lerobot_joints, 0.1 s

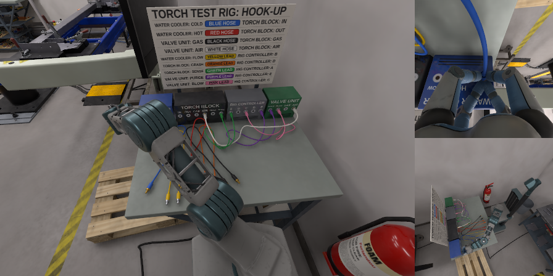R joints -46 2 41 84 30 16 -21, 703 406 87, 70 1 -71, 48 72 49, 9, tips 0 -19 155, 18 0 156, 0 9 152, -8 0 152. Torso joints 578. Base. Head -6 49. Camera 16 155 687, 66 -7 -75, -10 -100 0
{"j1.pos": -45.9, "j2.pos": 1.7, "j3.pos": 41.1, "j4.pos": 84.4, "j5.pos": 30.0, "j6.pos": 16.3, "j7.pos": -21.1, "grip.pos": 6, "thumb_x.pos": 0.0, "thumb_y.pos": -18.9, "thumb_z.pos": 155.4, "index_x.pos": 18.0, "index_y.pos": 0.0, "index_z.pos": 156.4, "middle_x.pos": 0.0, "middle_y.pos": 9.0, "middle_z.pos": 151.7, "ring_x.pos": -7.6, "ring_y.pos": 0.0, "ring_z.pos": 151.5, "t1.pos": 577.8, "forward.pos": 0.0, "left.pos": 0.0, "turn_left.pos": 0.0, "pan.pos": -5.7, "tilt.pos": 48.6}

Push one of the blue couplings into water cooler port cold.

{"j1.pos": -45.3, "j2.pos": 1.8, "j3.pos": 42.3, "j4.pos": 82.6, "j5.pos": 29.8, "j6.pos": 15.8, "j7.pos": -21.5, "grip.pos": 0, "thumb_x.pos": 0.0, "thumb_y.pos": 8.3, "thumb_z.pos": 138.2, "index_x.pos": -23.6, "index_y.pos": 0.0, "index_z.pos": 123.5, "middle_x.pos": 0.0, "middle_y.pos": -20.8, "middle_z.pos": 127.0, "ring_x.pos": 20.9, "ring_y.pos": 0.0, "ring_z.pos": 126.9, "t1.pos": 577.8, "forward.pos": 0.2, "left.pos": 0.0, "turn_left.pos": 0.0, "pan.pos": -5.8, "tilt.pos": 48.6}
